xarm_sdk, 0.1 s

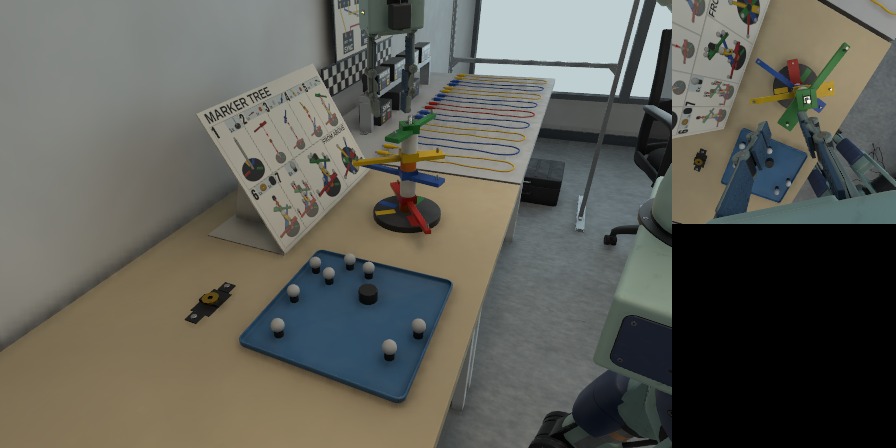R 522 -180 258, 0 -2 -100, -63 -78 1, 45. Base. Camera 97 516 491, 54 -66 -51, -79 -61 -5
arm.set_servo_cartesian([522.4, -179.9, 258.0, 179.5, -0.7, -39.0])
arm.set_gripper_position(275)
base.move(0.0, 0.0, 0.0)

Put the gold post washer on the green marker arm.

arm.set_servo_cartesian([538.0, -124.2, 248.2, 179.5, -0.7, -32.2])
arm.set_gripper_position(244)
base.move(-0.2, 0.1, 0.0)
